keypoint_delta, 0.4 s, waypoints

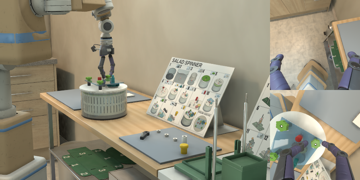R -138 321 1893, 0 100 0, 51 0 86, 38, tips 0 -28 146, 0 27 147. L -639 250 2001, -16 89 43, 94 0 35, 126, tips 0 95 133, 0 -94 134. Base. Camera 500, 0 21 98, 100 1 0

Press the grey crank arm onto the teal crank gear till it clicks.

R517474475512501511487501488t500505499i500492499 L499500502500501499501500496i500499499 B500500500
